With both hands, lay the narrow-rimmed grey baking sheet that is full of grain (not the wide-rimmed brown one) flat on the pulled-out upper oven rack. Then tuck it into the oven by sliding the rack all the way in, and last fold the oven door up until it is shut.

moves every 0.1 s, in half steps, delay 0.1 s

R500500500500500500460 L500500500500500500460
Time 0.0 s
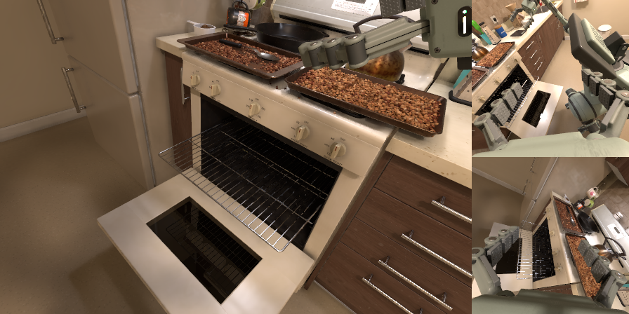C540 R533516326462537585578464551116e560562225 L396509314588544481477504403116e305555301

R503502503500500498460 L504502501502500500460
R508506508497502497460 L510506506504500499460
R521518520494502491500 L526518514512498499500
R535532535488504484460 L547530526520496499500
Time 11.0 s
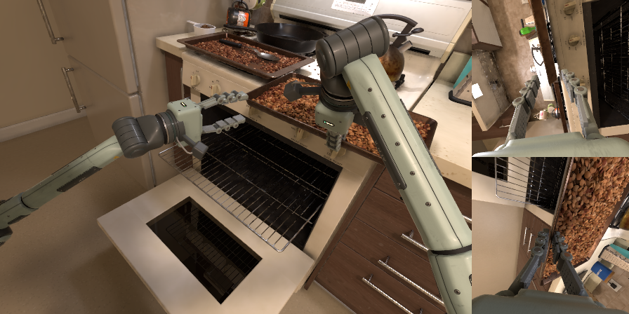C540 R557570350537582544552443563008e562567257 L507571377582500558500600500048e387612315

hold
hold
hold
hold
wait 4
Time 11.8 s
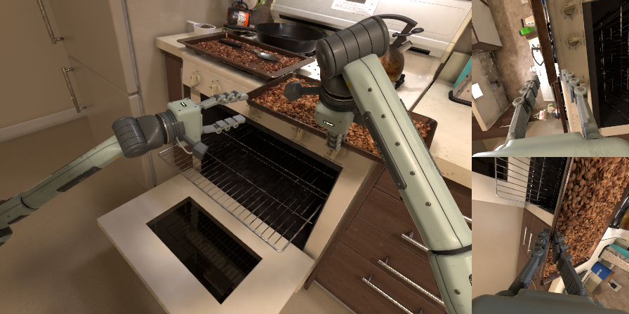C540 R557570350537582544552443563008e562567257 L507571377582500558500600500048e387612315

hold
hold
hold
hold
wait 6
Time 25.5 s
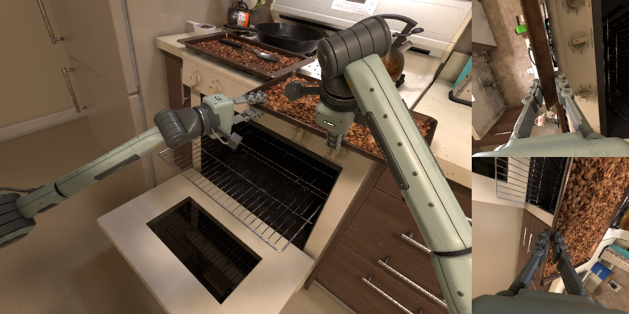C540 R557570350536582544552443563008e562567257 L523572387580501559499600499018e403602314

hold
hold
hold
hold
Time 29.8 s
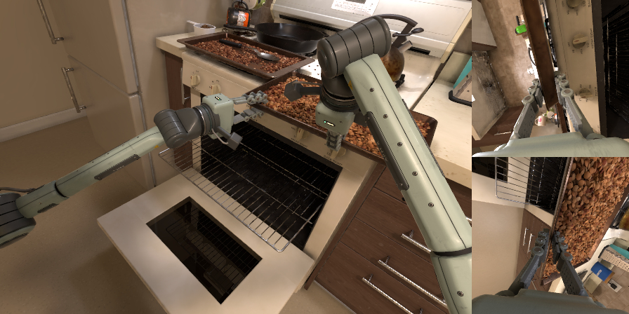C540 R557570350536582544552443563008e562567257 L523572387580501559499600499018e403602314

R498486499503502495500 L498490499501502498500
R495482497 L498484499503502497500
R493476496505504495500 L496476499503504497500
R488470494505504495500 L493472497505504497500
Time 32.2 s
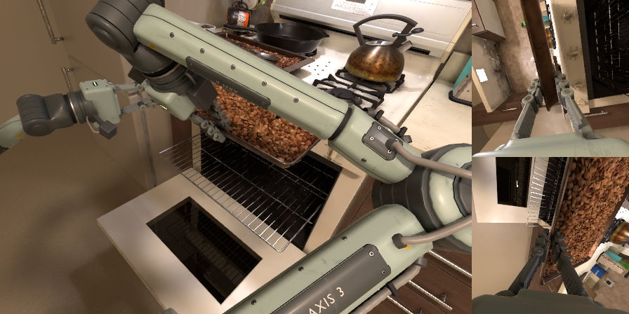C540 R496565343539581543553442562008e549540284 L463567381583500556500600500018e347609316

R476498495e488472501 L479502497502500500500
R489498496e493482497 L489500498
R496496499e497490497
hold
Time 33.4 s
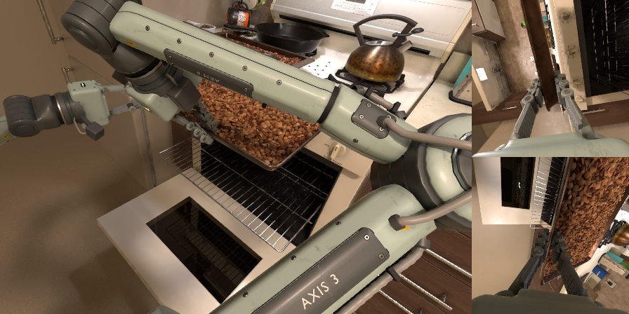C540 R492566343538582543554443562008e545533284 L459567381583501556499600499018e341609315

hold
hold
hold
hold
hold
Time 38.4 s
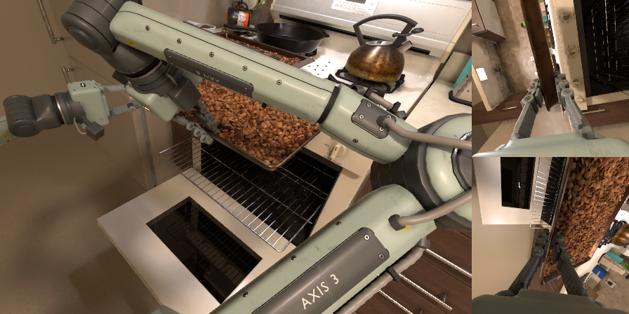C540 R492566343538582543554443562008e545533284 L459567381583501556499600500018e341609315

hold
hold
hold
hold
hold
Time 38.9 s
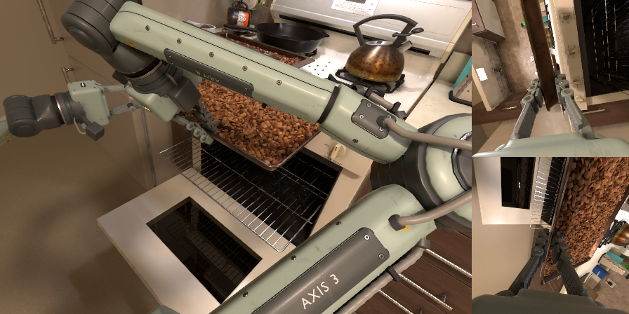C540 R492566343538582543554443562008e545533284 L459567381583501556499600500018e341609315

hold
hold
hold
hold
hold
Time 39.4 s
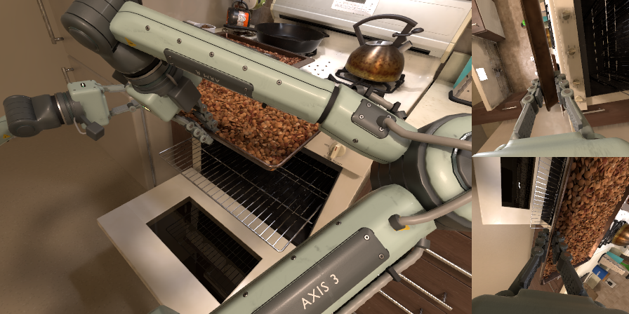C540 R492566343538582543554443562008e545533284 L459567381583501556499600500018e341609315

hold
hold
hold
hold
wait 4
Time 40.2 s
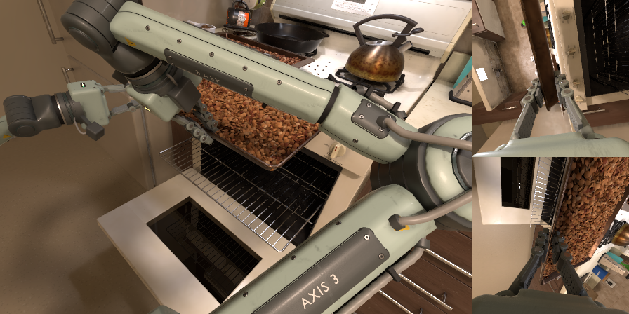C540 R492566343538582543554443562008e545533284 L459567381583501556499600500018e341609315

hold
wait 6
R498502499e498504500 L500506500e500508500
R498514499e498516500 L500516500e500520500
R498526500e498528500 L500530500e502534500
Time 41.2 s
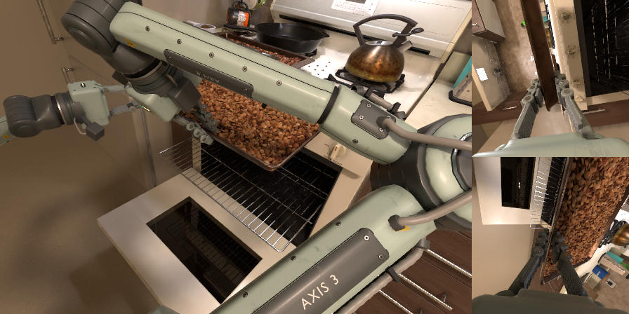C540 R492566342538582543554443562008e545534284 L459568381583501556499600500018e341609315

R500536500e500538500 L500538498501498498500e503546497
R500544498e500542500 L500548498e505554495
R498546499e500542500 L500550500e505554495
R498544500e500542502 L500546500e503552495
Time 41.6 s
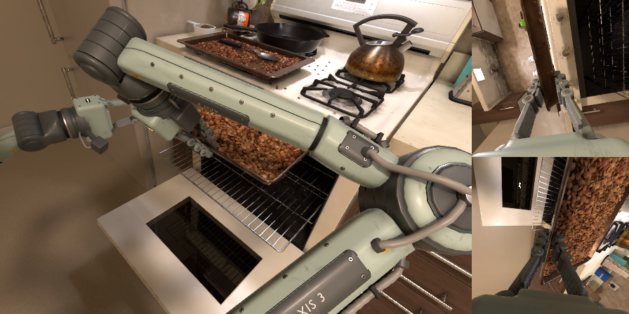C540 R492575342538582543554443562008e546542284 L459577380583501556499600500018e340617314

R498536499e500540500 L500538500e503546497
R500532498e500538500 L500534498e506546499
R498534499e498536500 L500536498e505548497
R498534500e498536500 L500536500e505546497
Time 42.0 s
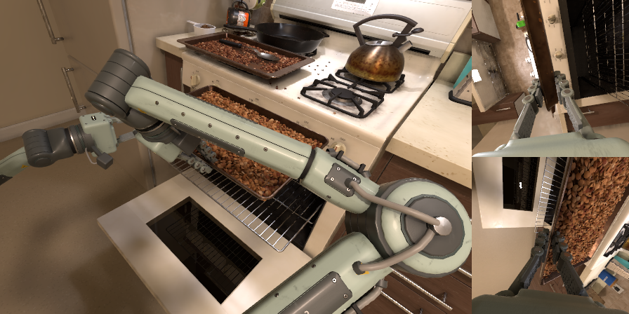C540 R492585342538582543554443562008e546552284 L459587381583501556499600499018e340626314

R498534500e498536500 L500536500e504544499
R500532498e498536499 L500536498e506546499
R500536498e500538500 L500538498e505548497
R500534500e498536500 L500536500e505546497
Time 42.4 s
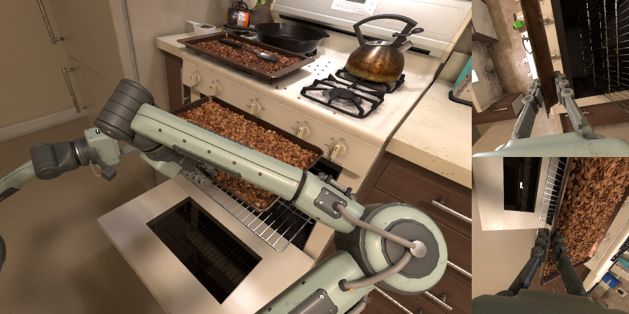C540 R492594343538582543554443562008e546560284 L459596381583501556499600499018e340635314

R498532500e498534500 L500534500e504544499
R498534499e498536500 L500536500e504546499
R498532499e498538500 L500536498e504546499
R500524500e498534499 L500528500e507542503
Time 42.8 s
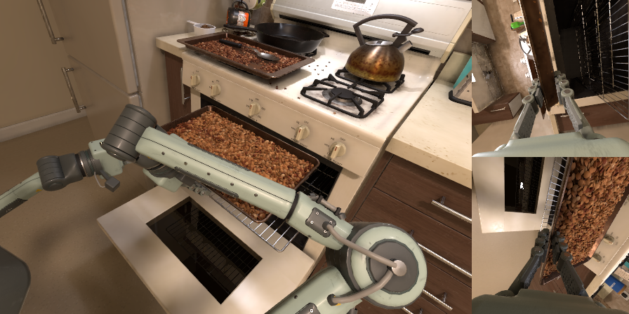C540 R492604342538582543554443562008e545571284 L459605381583501556499600499018e340646314

R500512500e498522499 L500514500e506528501
Le504514499
hold
hold
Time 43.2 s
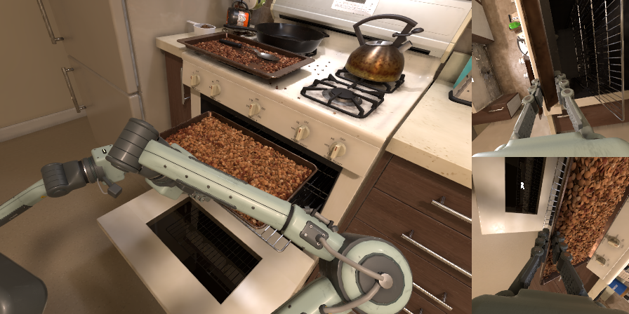C540 R492606343538582543554443562008e545574284 L459608381583501556499600499018e340649315

hold
hold
hold
hold
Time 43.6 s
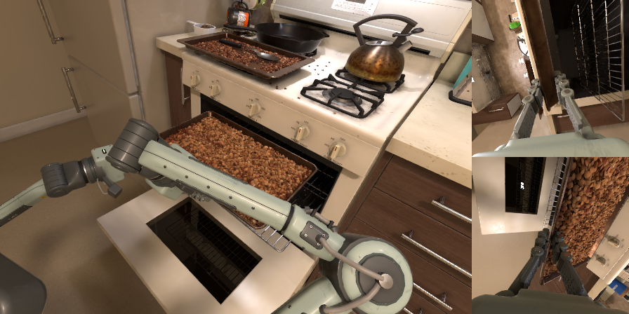C540 R492607343538582543554443562008e545574284 L459608381583501556499600499018e340649315

hold
hold
hold
R498498500 L498502500
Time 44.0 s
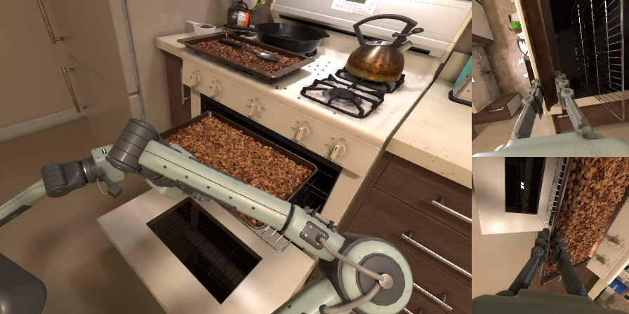C540 R492607343538582543554443562008e545574284 L459608381583501556499600499018e340649315

R495504503e498490499 L497508503
R492518510e495492503 L493520512
R490528517e493500512 L490532519
R487544526e492508520 L487548526
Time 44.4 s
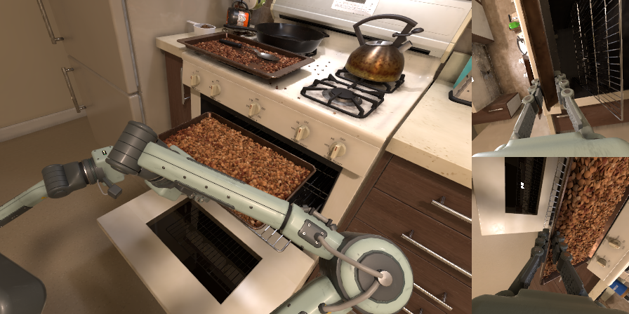C540 R491610344539582543554442562008e544574286 L458612382583500556500600500018e339650314

R487554532e489508525 L489558531
R492562535 L494564534
R499564533504502499500 L502564534500500500500
R508562533 L510564535
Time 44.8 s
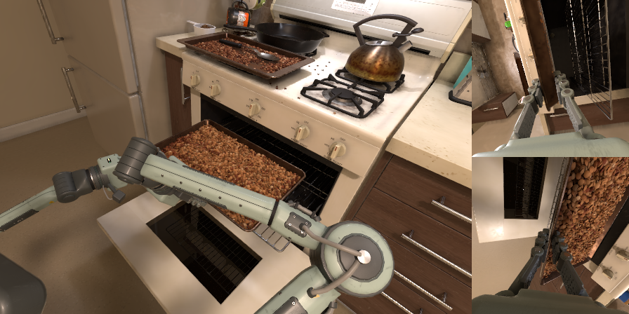C540 R489621351539582543554442562008e543576290 L456623389583500556500600500018e337651312

R512560532 L516562535500500500500
R514560532503502497500 L520564534500502500500
R516560531503504497500 L520564534
R515556529e499518513 L519560530
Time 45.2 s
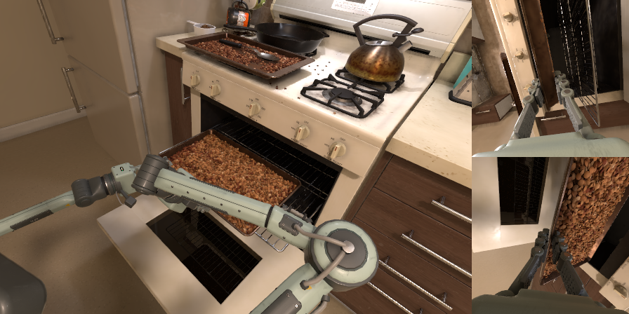C540 R491636358539582542555443561008e543582294 L459638397584500554500600500018e338647315

R515554527e498514511 L519556528502500500500
R511548522e496514511 L514550525
R508540517504502499500 L511544520500500500500
R505530511 L507534513500500500500
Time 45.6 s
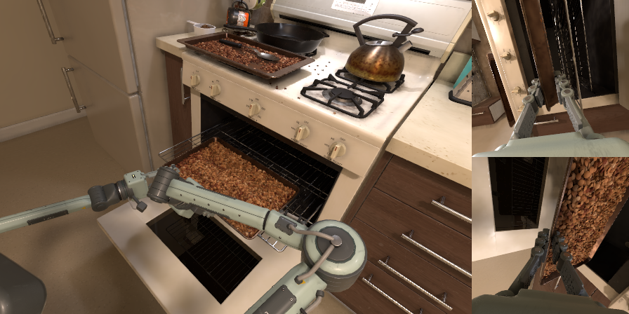C540 R495650364540582542555442560007e543587296 L462651403584500553500600500018e343640320

R501522506503502497500 L504526507
R500518502 L500522502
R500514500 L500518500
R500510498 L502514500
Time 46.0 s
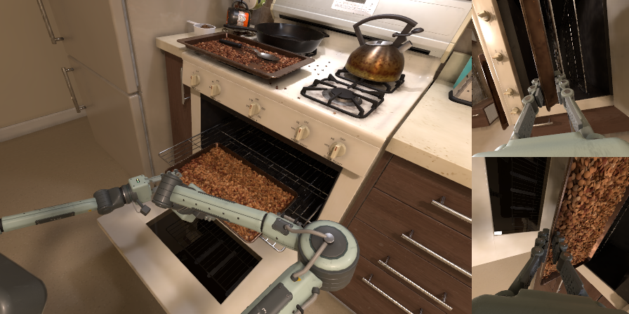C540 R495656366540582541556443560008e543589298 L463658405585500553500600500018e346639321

R500506498 L502510500
R500502500 L500504500
L500502500
R500496500
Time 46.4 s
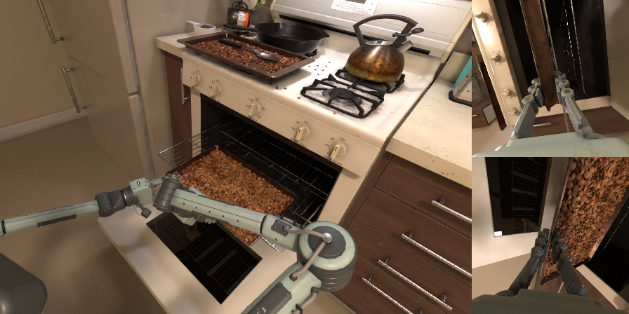C540 R496659366540582541556443560008e543590298 L464661405585501553500600500018e347640321

hold
hold
hold
hold
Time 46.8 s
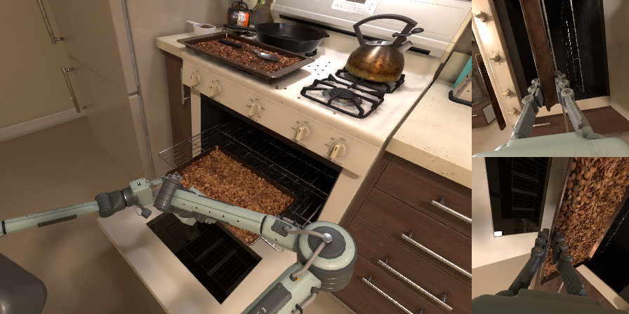C540 R496659366540582541556443560008e543590298 L464661405585501553500600499018e347640321

hold
hold
hold
hold
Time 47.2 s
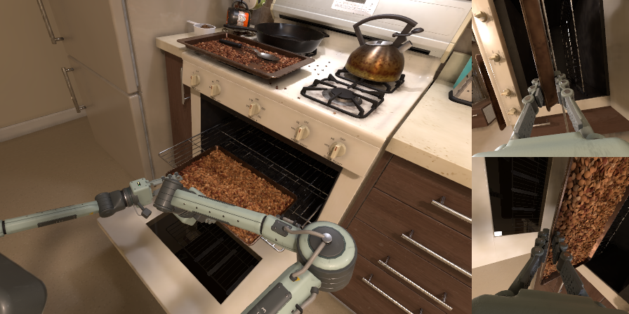C540 R496659366540582541556443560008e543590298 L464661405585501553500600499018e347640321

hold
hold
hold
hold
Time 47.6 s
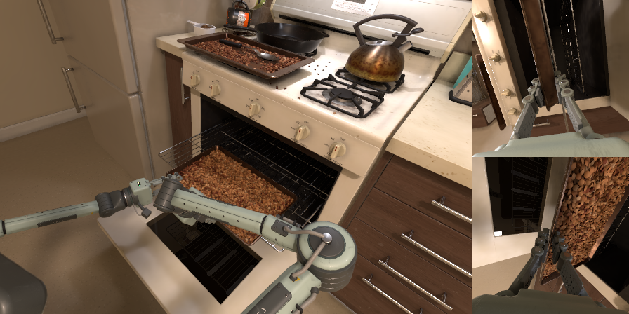C540 R496659366540582541556443560008e543590298 L464661405585501553500600499018e347640321

hold
hold
hold
hold
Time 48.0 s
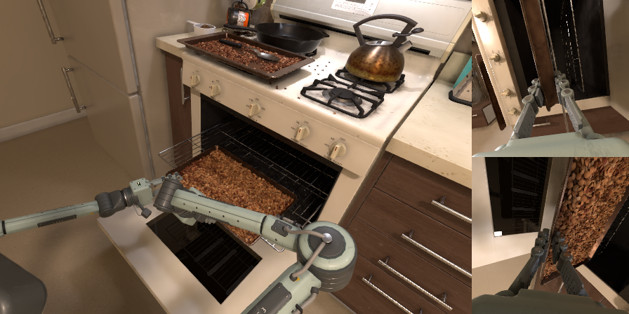C540 R496659366540582541556443560008e543590298 L464661405585501553500600499018e347640321

hold
hold
hold
hold
hold
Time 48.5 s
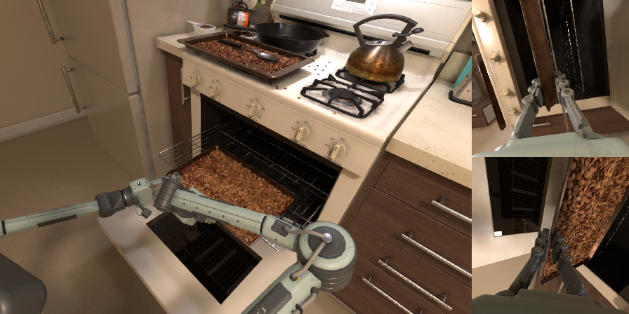C540 R496659366540582541556443560008e543590298 L464661405585501553500600499018e347640321

hold
hold
hold
hold
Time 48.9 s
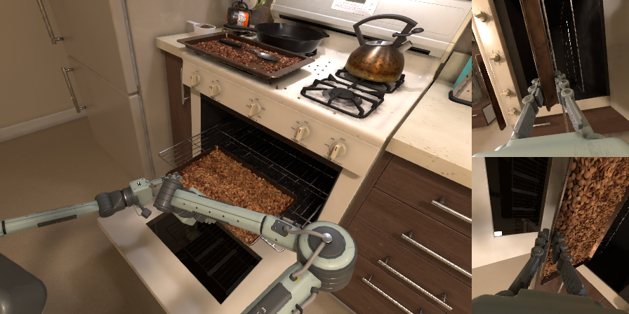C540 R496659366540582541556443560008e543590298 L464661405585501553500600499018e347640321

hold
hold
hold
hold
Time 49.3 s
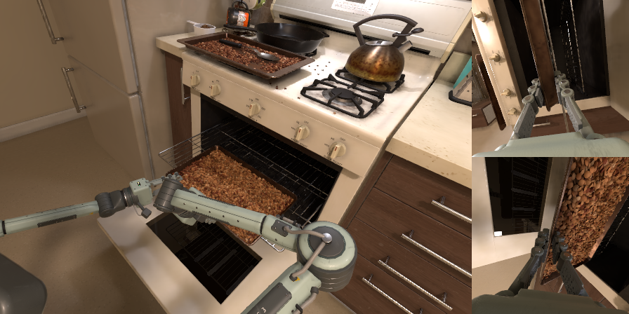C540 R496659366540582541556443560008e543590298 L464661405585501553500600499018e347640321

hold
hold
hold
hold
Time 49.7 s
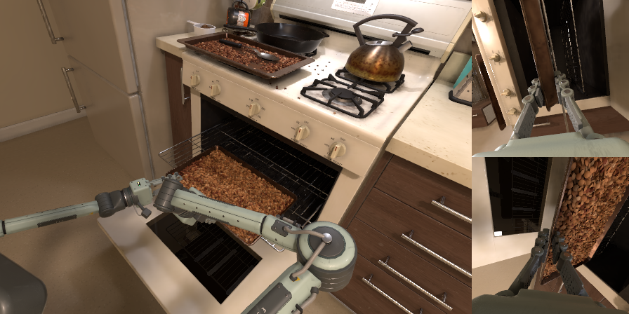C540 R496659366540582541556443560008e543590298 L464661405585501553500600499018e347640321

hold
hold
hold
hold
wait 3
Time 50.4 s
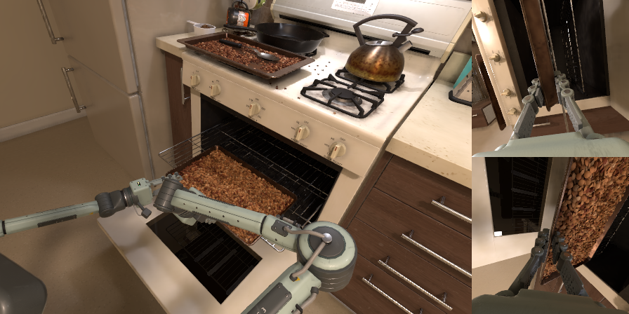C540 R496659366540582541556443560008e543590298 L464661405585501553500600499018e347640321

hold
hold
hold
hold
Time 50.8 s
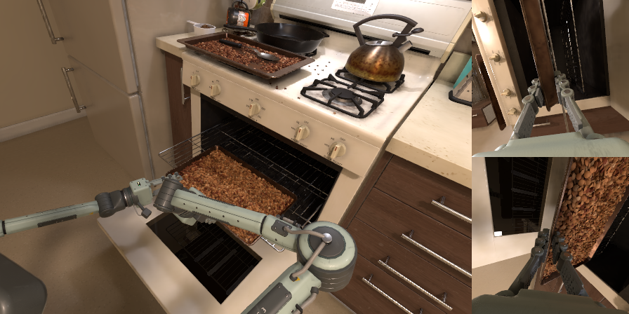C540 R496659366540582541556443560008e543590298 L464661405585501553500600499018e347640321

hold
hold
hold
hold
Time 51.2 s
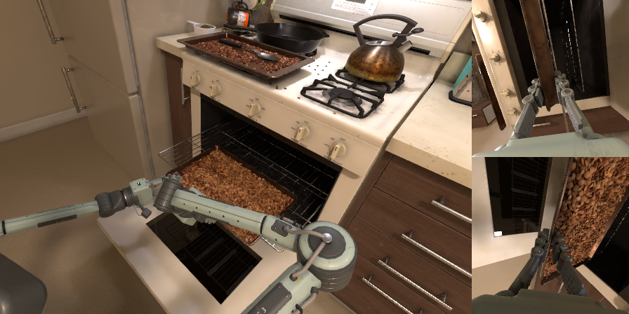C540 R496659366540582541556443560008e543590298 L464661405585501553500600499018e347640321

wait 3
R498496499503500497522 L500498500501500498525
R498500500 L500498500502500500500
R500500500 L500498500
L500496500
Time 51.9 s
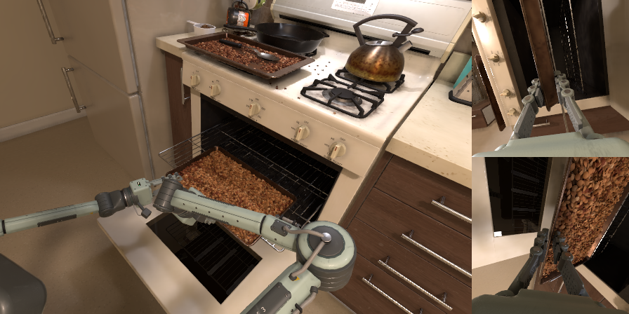C540 R495659366540581542555442560019e542590298 L464661405585501553499600500027e347639321

R500504498
L493504497
L488502491
R500498498502500500500 L471500482
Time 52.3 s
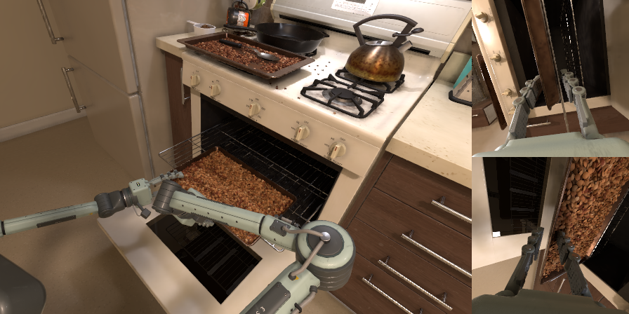C540 R495659366541581542555441559030e542591299 L462661404585500553500600500045e346641320

R496496499505500497500 L457500473
R492490500510496491500 L445500468
R488484501513494487500 L442500464500500498500
R489480507515494486500 L444506464495498497500
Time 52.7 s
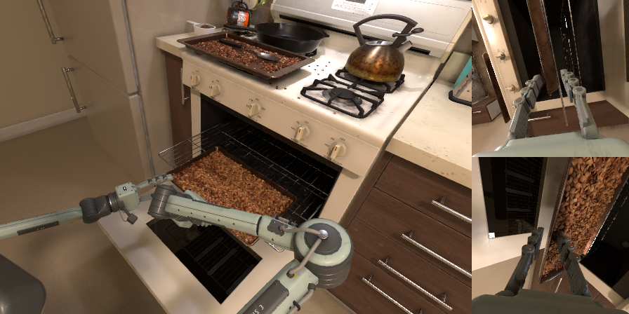C540 R494658366543576548551436557030e542590299 L453661398584500554500600500045e336643316

R495484515514494489500 L453512466489496496500
R506488527508496492500 L464520467482492494500
R517492537505498495500e497494503 L472526469477490491500
R523492544e501494498 L477532472473488490500
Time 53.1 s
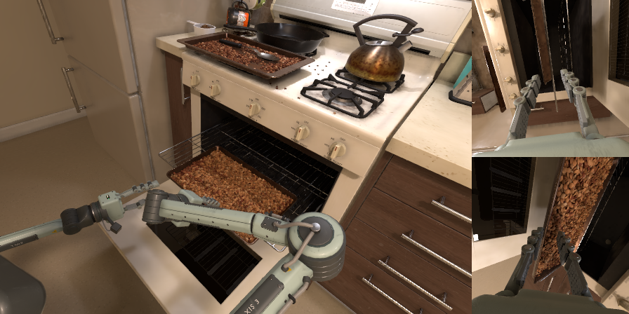C540 R494655370547569555544427553030e540589301 L443665391582503557503599489046e326652306

R525492547e501498498 L477532472471486488500
R525494547 L473536473471484488500
R524494548 L476532475471484488500
R523496546 L478532474471486488500
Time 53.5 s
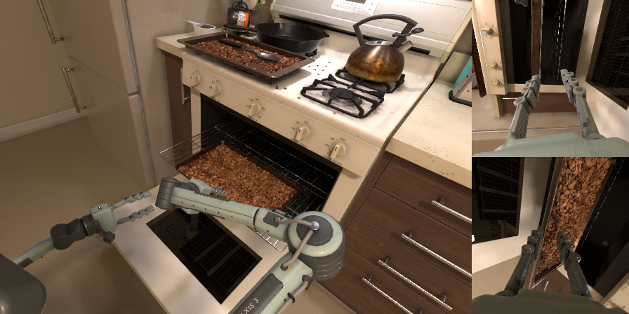C540 R500654381547568556544427552030e539589302 L437672385576511564514594468046e332676286

R523496544 L478534474471486488500
R522496540 L478534474471486490500
R520498532 L478532474471486490500
R514500507 L478532474471486488500
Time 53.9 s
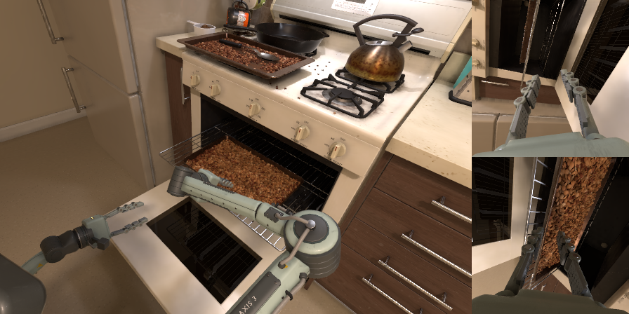C540 R505654391547568556544427552030e538590303 L431680378569521569526581448046e340688270

R507502478 L479532472471486488500
R500504449e521498475 L477534472471484490500
R495506433e526500469 L477534472471484490500
R493506428e526506469 L477532472471486490500
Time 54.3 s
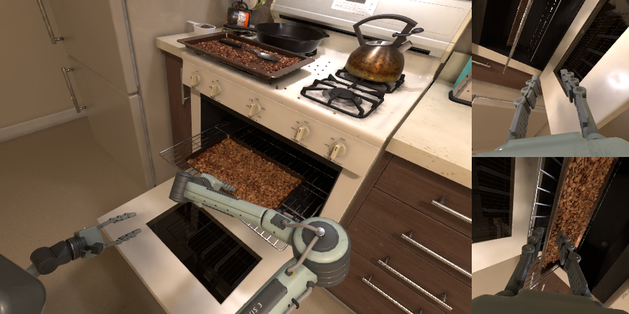C540 R506654383547568556543427552030e541590300 L427687373564530571538567437046e344692261

R493508428498500500500e524506470 L478532474471486490500
R493512436e517508477 L478532474471486488500
R496520446e511508485 L479534472469486489500
R498530464 L477534472469486491500
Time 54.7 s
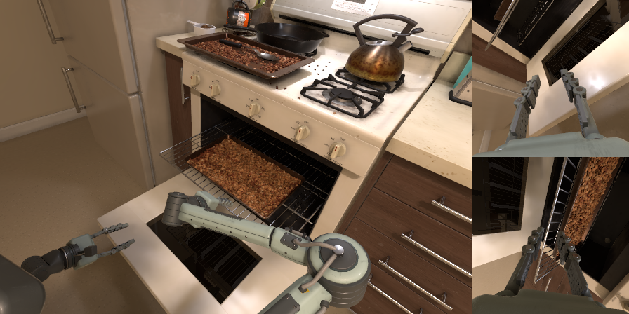C540 R504656369546568557543427552030e546592293 L422694366560541569550548428046e348694252

R498532484 L477534472471486490500
R499526494 L479534472471486490500
R500514498 L477534472471486490500
R500506500 L477532472471486490500
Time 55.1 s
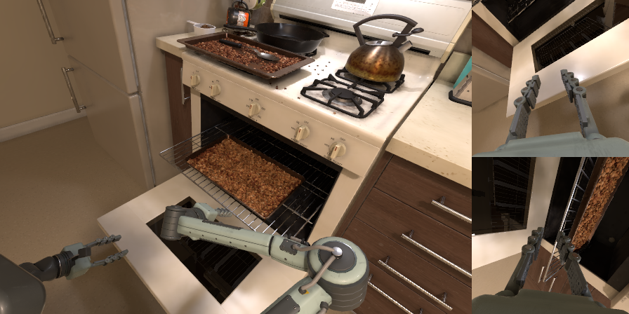C540 R504662365547568556544427553030e547594293 L417702360556552565561527426046e352696246

L477532472471486490500
L480530474471488490500
L482526477475490491500
L489518486485494495500
